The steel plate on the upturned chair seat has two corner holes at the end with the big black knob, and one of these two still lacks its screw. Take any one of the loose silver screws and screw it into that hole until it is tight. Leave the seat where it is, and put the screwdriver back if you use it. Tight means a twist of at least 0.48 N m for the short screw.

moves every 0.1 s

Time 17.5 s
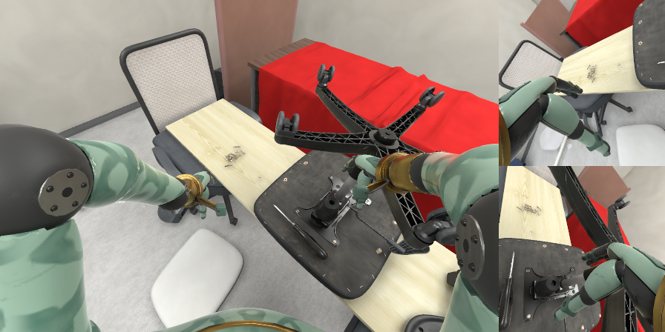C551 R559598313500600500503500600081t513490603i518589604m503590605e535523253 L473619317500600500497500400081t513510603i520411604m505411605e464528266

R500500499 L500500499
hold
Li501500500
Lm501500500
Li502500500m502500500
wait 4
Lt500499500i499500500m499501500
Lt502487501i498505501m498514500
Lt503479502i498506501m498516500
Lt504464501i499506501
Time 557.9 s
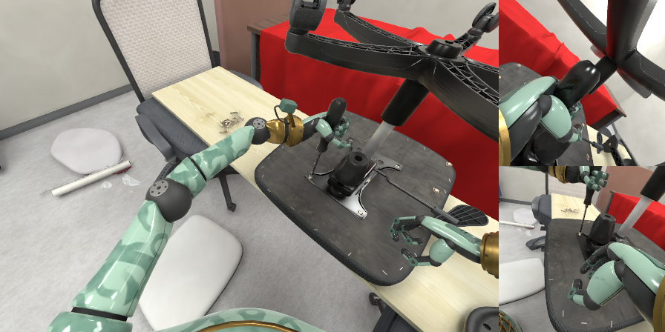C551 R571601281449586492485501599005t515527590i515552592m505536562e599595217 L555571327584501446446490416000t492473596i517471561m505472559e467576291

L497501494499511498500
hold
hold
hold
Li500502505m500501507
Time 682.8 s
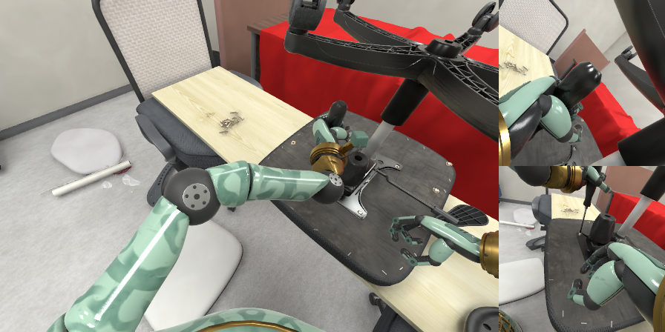C551 R570601281449586492485501599005t515527590i515552592m505536562e599595217 L554572341582500558558490419000t492473596i515472564m504476557e482558282

L500500497500507500500
L501500494500515500500
L501501492500523499500
L502501490500530499500
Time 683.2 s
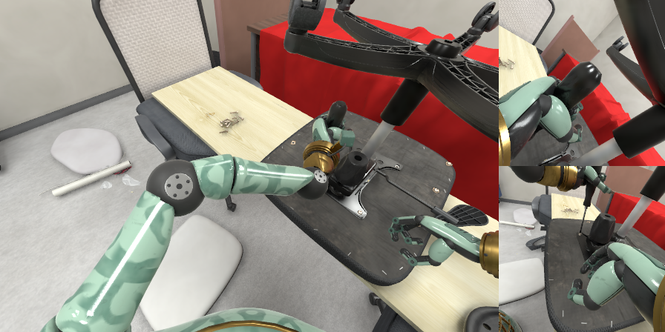C551 R570601281449586492485501599005t515527590i515552592m505536562e599595217 L555572339592500540540490409000t492473596i515472564m504476557e475557285

L501501489500533499500
L500501488500533499500
L500501487500533500500
L498501488500533500500
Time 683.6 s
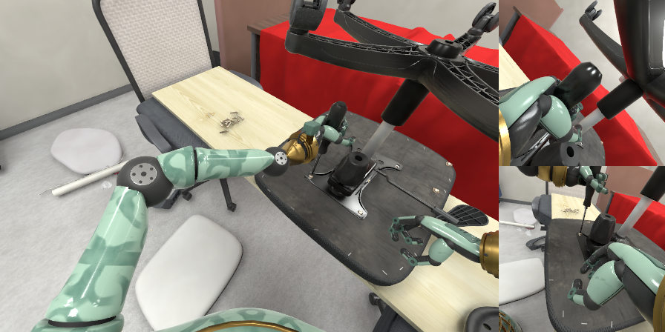C551 R570601281449586492485501599005t515527590i515552592m505536562e600595217 L557572333600500497497490401000t492473596i515472564m504476557e462563290

L495501490500533500500
L493502492500531500500
L493502493500525499500
L495501493499519498500
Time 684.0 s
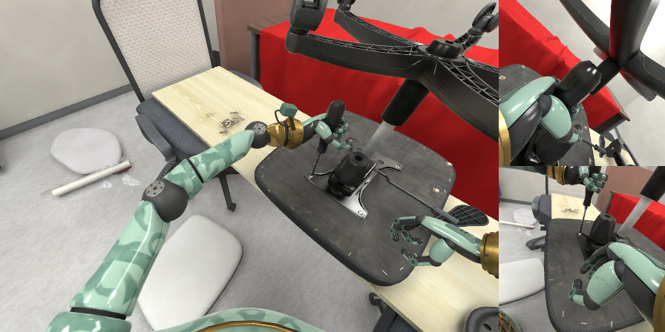C551 R571601281449586492485501599005t515527590i515552592m505536562e600595217 L555572327586502449449490414000t492474596i515472564m504476557e466578291

L497501495499511498500
hold
hold
hold
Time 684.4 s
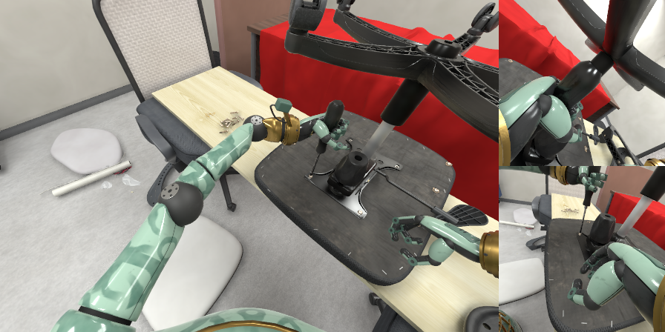C551 R570601281449586492485501599005t515527590i515552592m505536562e600595217 L554572326581501441441490420000t492474596i515472564m504476557e472577290

L499502498i500502505m500502507
Li500501506m500499511
Li500501506m500497514
Li500500506m500495514
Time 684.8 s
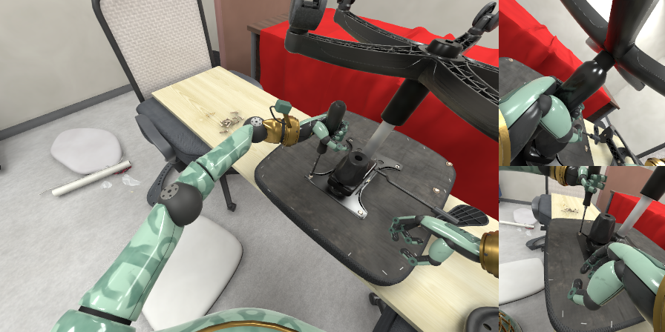C551 R570601281449586492485501599005t515527590i515552592m505536562e599595217 L554573326581500441441490420000t492473596i515473570m504475569e471577289

Li500500506m500501507
Li500501502
Li500501499m500501498
Lm501498497
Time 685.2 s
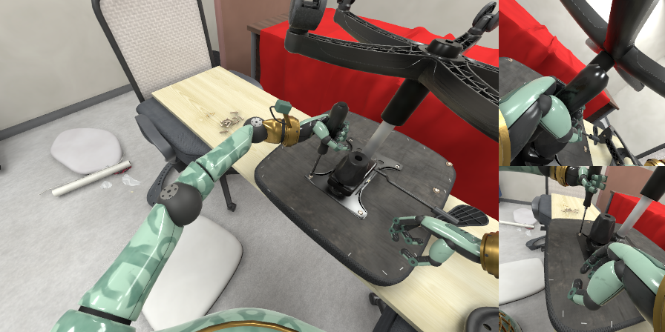C551 R570601281449586492485501599005t515527590i515552592m505536562e599595217 L554573326581500441441490420000t492473596i515474573m504475573e471578289

Li501500498
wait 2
Lm500499500
hold
L498499497
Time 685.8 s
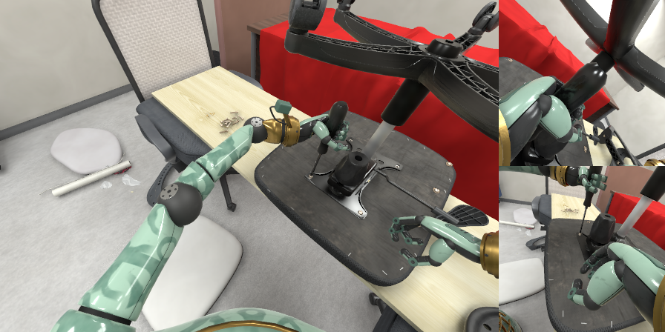C551 R570601281449586492485501599005t515527590i515552592m505536562e599595217 L554573326581500441441490420000t492473596i516474572m505473571e471578289

hold
hold
L500499500500491500500
L502499503500481501500
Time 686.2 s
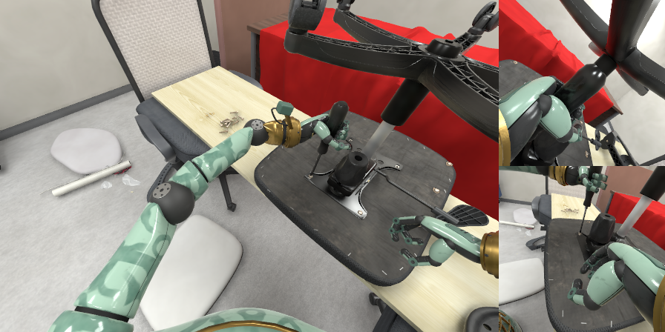C551 R570601281449586492485501599005t515527590i515552592m505536562e599595217 L555573327586500449449490414000t492473596i516474572m505472571e467578290

L502498505500473500500
L504497506500467499500
L503498507500463499500e510442491
L500499512500460499500e529448482
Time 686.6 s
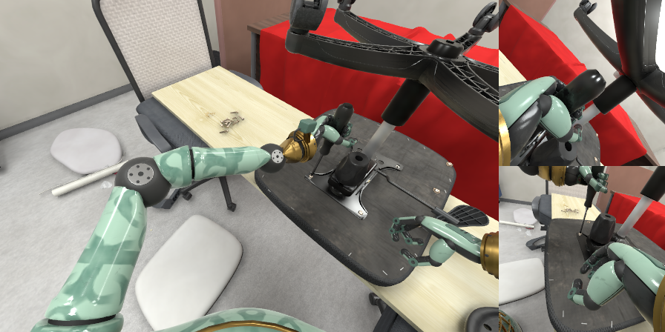C551 R570601281449586492485501599005t515527590i515552592m505536562e599595217 L557572332600499497497490401000t492473596i516474572m505472571e462562290

L496501515500458500500e543466478
L495500514501458501500e546487479
L495500510501465501500e538507487
L496501505499474500500e528517493
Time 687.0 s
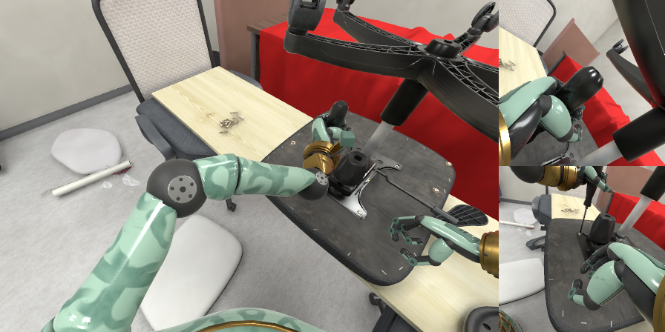C551 R570601281449586492485501599005t515527590i515552592m505536562e599595217 L554572340587499550550491414000t492473596i516474572m505472571e478555283

L497502502499485500500e517515496
hold
L499500499500499500500
hold
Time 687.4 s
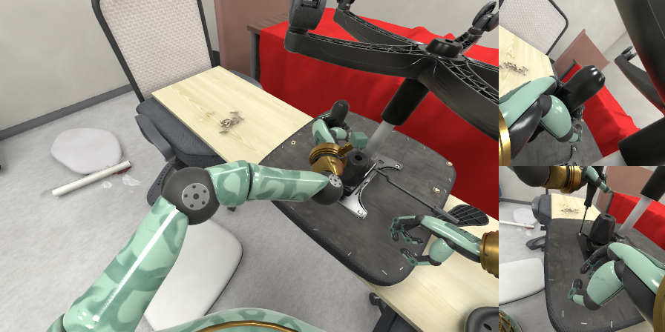C551 R570601281449586492485501599005t515527590i515552592m505536562e599595217 L554572341582500558558490419000t492473596i516474572m505472571e482558282

Li500499494m500499494
Lm500501491
Li500499494m499501490
Li499499494m499501488
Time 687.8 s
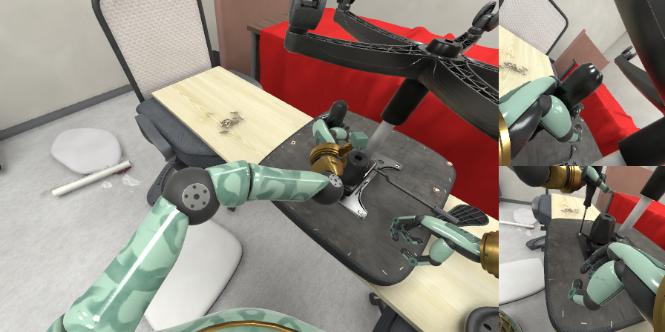C551 R570601281449586492485501599005t515527590i515552592m505536562e599595217 L554572341582500558557490419000t492473596i516473566m505473565e482558282

Li499499493m498501487
Li499499493m499501487
Li499498494m499500489
hold
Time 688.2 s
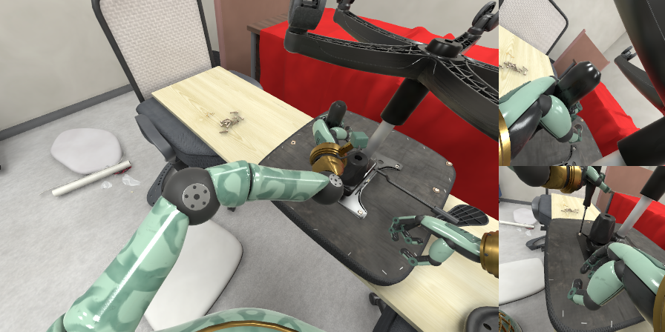C551 R570601281449586492485501599005t515527590i515552592m505536562e599595217 L554572341582500558557490419000t492473596i515473561m504475559e482558282

Li500497496
hold
hold
L500500497500507500500
L501500495500515500500
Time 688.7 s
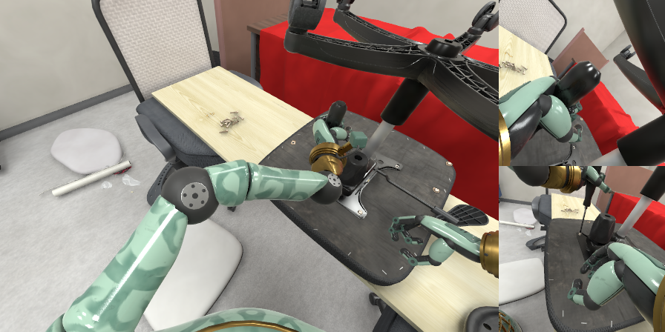C551 R570601281449586492485501599005t515527590i515552592m505536562e599595217 L554572340584500554554490416000t492473596i515472561m504476559e481557283

L501501492500523500500
L501501490500530500500
L501501488500533500500
L500501487500533499500
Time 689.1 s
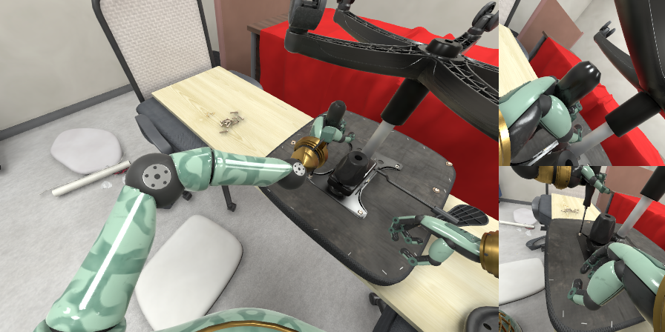C551 R570601281449586492485501599005t515527590i515552592m505536562e599595217 L556572335599500516516490402000t492473596i515472561m504476559e468557288

L499501487500533499500
L497501488500534500500
L495501490500533501500
L492502493500531501500
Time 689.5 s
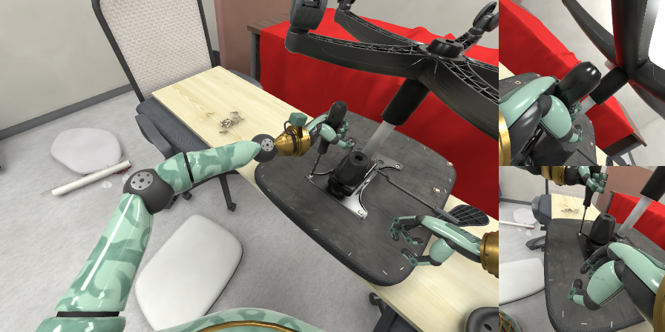C551 R570601281449586492485501599005t515527590i515552592m505536562e600595217 L556572329594501467467490406000t492473596i515472561m503475558e461574292

L493502493500526500500
L494502493500519499500
L496501495500510499500
hold
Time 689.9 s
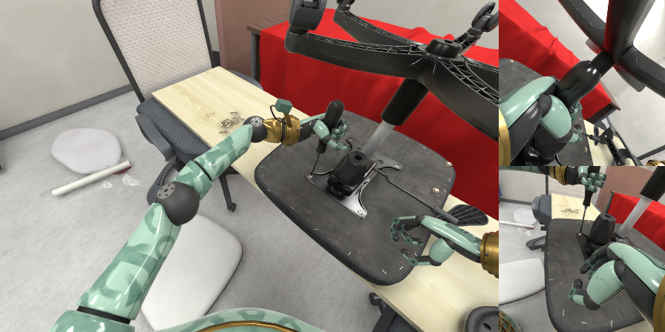C551 R570601281449586492485501599005t515527590i515552592m505536562e599595218 L554572326581501441442490419000t492473596i515472561m504476558e470577290

hold
L499501499499500499500
hold
hold
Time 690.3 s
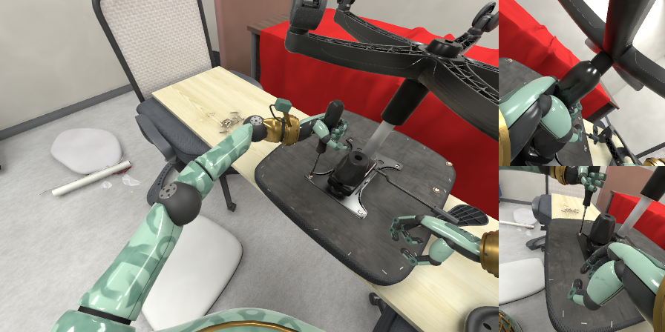C551 R570601281449586492485501599005t515527590i515552592m505536562e600595218 L554572326580501441441490420000t492473596i515472561m504476558e471577290

Li500502506m500502507
Lm500499510
Li500501506m501497513
L499500498i500500507m501495514
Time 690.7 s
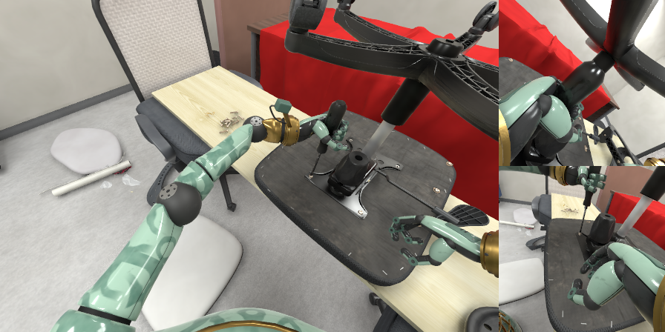C551 R570601281449586492485501599005t515527590i515552592m505536562e599595217 L554573326581500441441490420000t492473596i515474567m504475569e471577289

Li500501506m500500508
Lm500503502
Li500501500m500505497
Lm500504496
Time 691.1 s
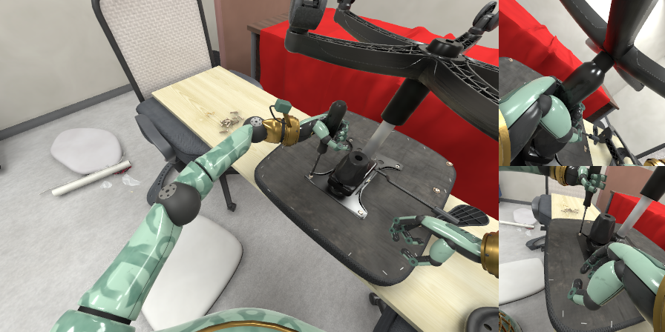C551 R570601281449586492485501599005t515527590i515552592m505536562e599595217 L554573326581500441441490420000t492474596i515475572m504476574e471578290

Li500500498
hold
hold
L500499500500491500500
L502499503500481500500
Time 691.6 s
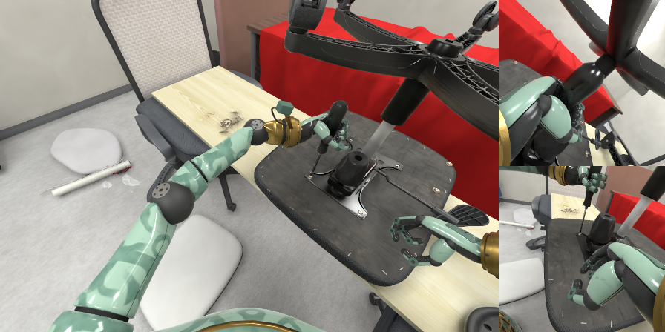C551 R570601281449586492485501599005t515527590i515552592m505536562e599595217 L554572327586500449449490414000t492474596i515475570m504477574e467578290

L503499505500473500500
L504497506500467499500m500499498
L503497508500463499500i501499501m500497498e509444492
L499499512500460499500m500496498
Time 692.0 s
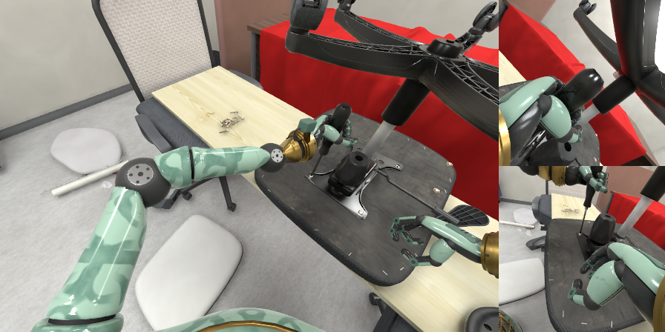C551 R570601281449586492485501599005t515527590i515552592m505536562e599595217 L557571332600499497497490401000t492474596i516475571m504475572e462563290

L496502515500458501500
L495501514501458501500
L496500510500465501500e540504485
L497501505500474500500e528518493
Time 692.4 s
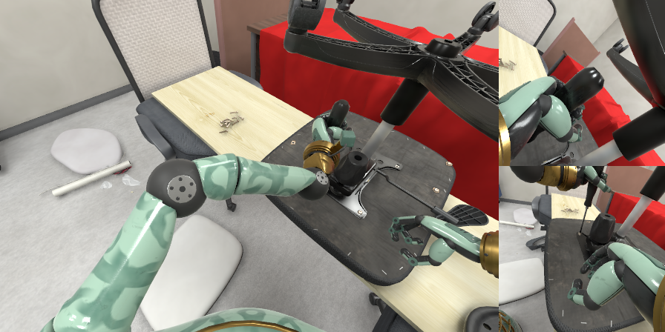C551 R570601281449586492485501599005t515527590i515552592m505536562e599595217 L555572340587499550550491414000t492473596i516474571m504473571e478555283

L497501503499485500500e517515497
L498501500499494500500
hold
Lm501499499
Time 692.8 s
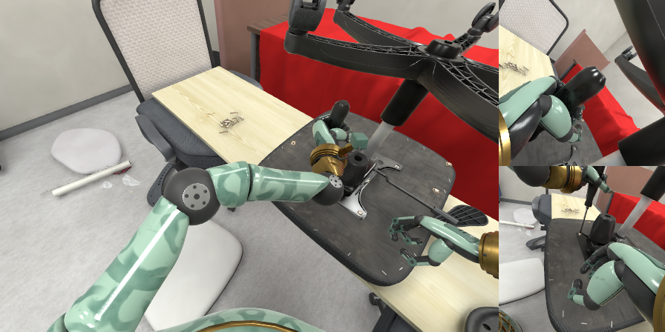C551 R570601281449586492485501599005t515527590i515552592m505536562e599595217 L554573341581500558558490419000t492473596i516474571m505473571e482558282

hold
Lm500499500
hold
L499500500
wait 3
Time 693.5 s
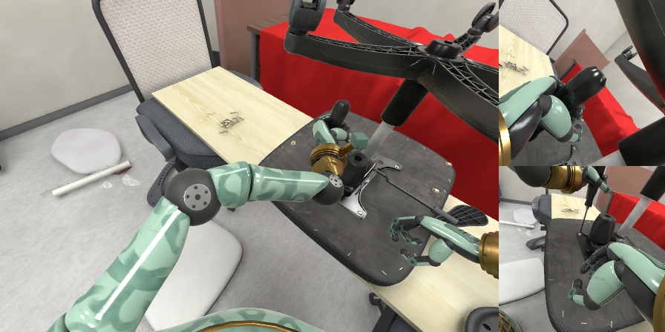C551 R570601281449586492485501599005t515527590i515552592m505536562e599595217 L554573341582500558558490419000t492473596i516474571m504472571e482559282

Li500499494m500501491
Lm500501490
Li500499494m500500491
Li500498494m500498493
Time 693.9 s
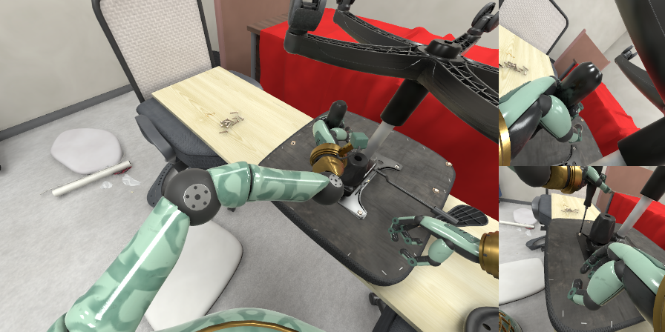C551 R570601281449586492485501599005t515527590i515552592m505536562e599595217 L554573341582500558558490419000t492473596i516473565m504473562e482559282

Li500498495m500498493
Li500498495m500498493
Li500498495m501498493
Li501498495m501498493
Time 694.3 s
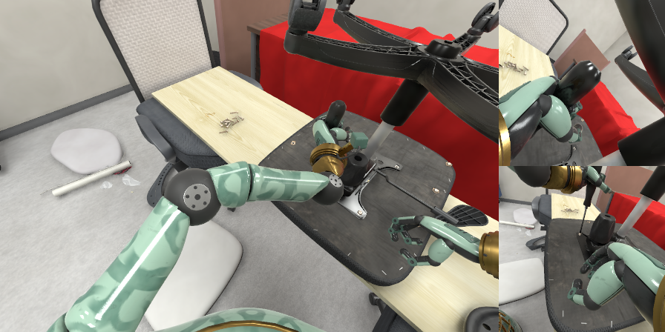C551 R570601281449586492485501599005t515527590i515552592m505536562e599595217 L554573341582500558558490419000t492473596i516471561m505472559e482559282

Li501498495
hold
hold
L500499497500507500500
L501500495500515500500
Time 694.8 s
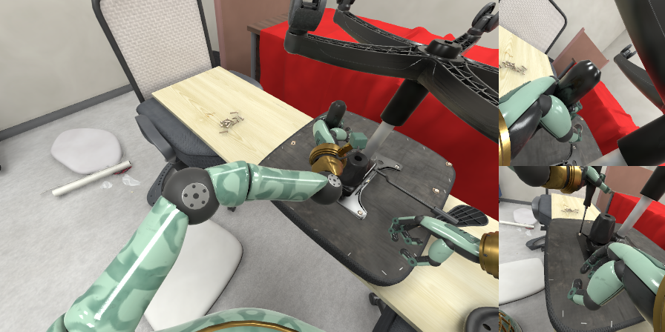C551 R570601281449586492485501599005t515527590i515552592m505536562e599595217 L555573340584500554554491416000t492473596i517471561m505472559e481558283

L501500492500523499500
L502500490500530499500
L501501489500533499500
L500501487500533500500
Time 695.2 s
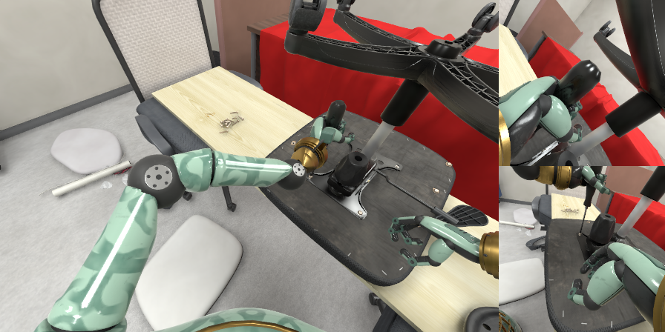C551 R570601281449586492485501599005t515527590i515552592m505536562e599595217 L557573336599499516516491402000t492473596i517471561m505472559e468558288

L499500487500533500500
L498500488500533500500
L495501490500532500500
L493501492500531500500
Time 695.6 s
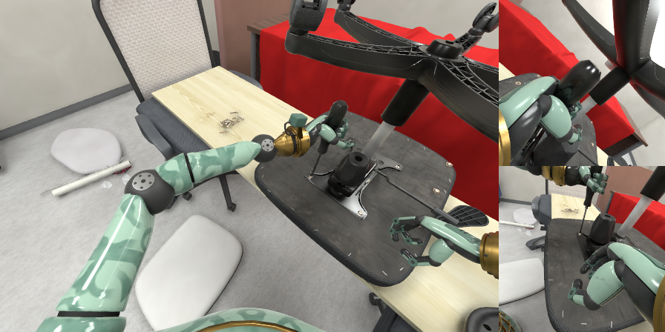C551 R570601281449586492485501599005t515527590i515552592m505536562e599595216 L556573329594501467467491406000t492473596i517471561m505472559e461574291

L493501492499526500500
L495501491499519499500
L497501493500511499500
hold
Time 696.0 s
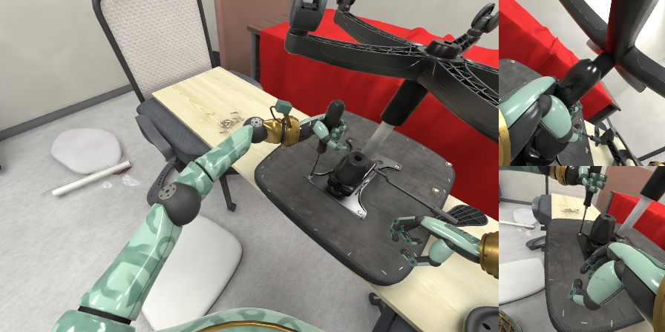C551 R570601281449586492485501599005t515527590i515552592m505536562e599595217 L554573327581501441442490419000t492473596i517471561m505472559e471578290

hold
L500500498499500499500
hold
hold
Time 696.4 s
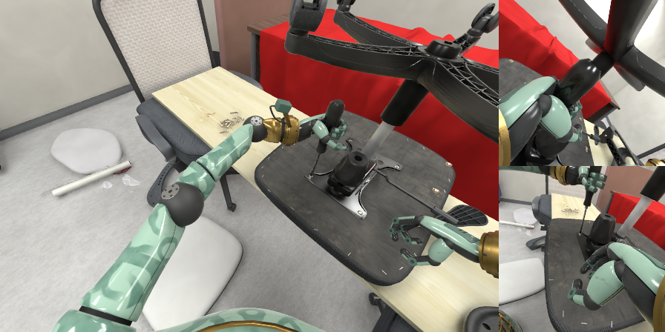C551 R570601281449586492485501599005t515527590i515552592m505536562e599595217 L554573327581501441441490420000t492473596i517471561m505472559e472577290

Li500502505m500501507
Li500502506m500499510
Li500501506m500497512
Li500500507m500496512
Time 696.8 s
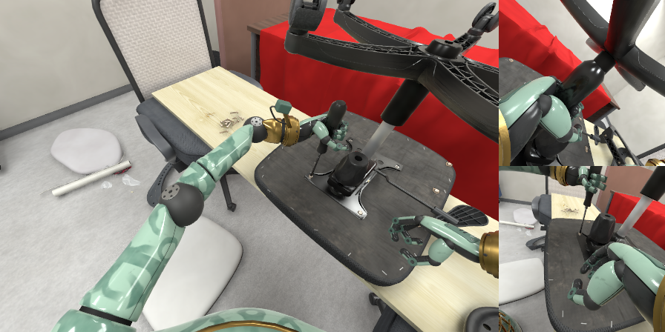C551 R570601281449586492485501599005t515527590i515552592m505536562e599595217 L554573326581500441441490420000t492473596i517473567m505471569e472577289

Li500501506m500501506
Li500501505m500503501
Li499501502m500503497
Li499500500m499501497
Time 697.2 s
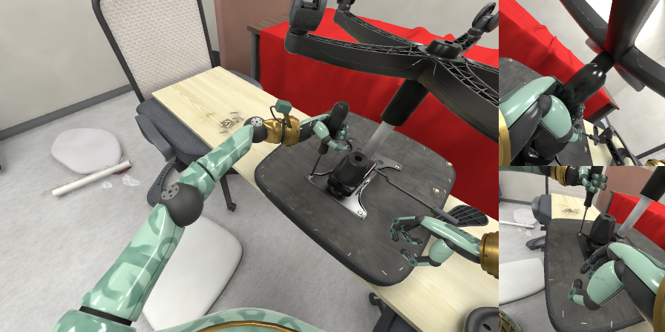C551 R570601281449586492485501599005t515527590i515552592m505536562e599595217 L554573326581500441441490420000t492473596i517474572m505473572e472578289

L498500497
hold
Lm500499500
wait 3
L498499497
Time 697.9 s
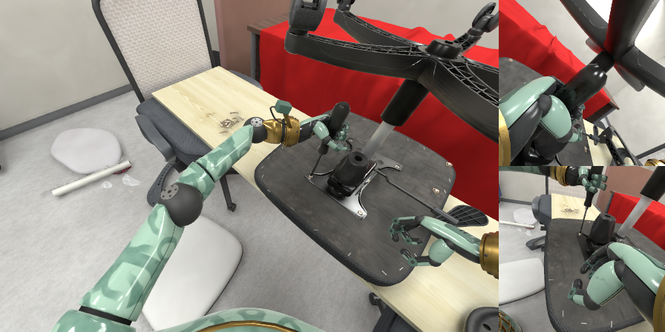C551 R570601281449586492485501599005t515527590i515552592m505536562e599595217 L554573326581500441441490420000t492473596i516474572m505472571e471578289

hold
hold
L499499500500491500500
L501499503500481500500
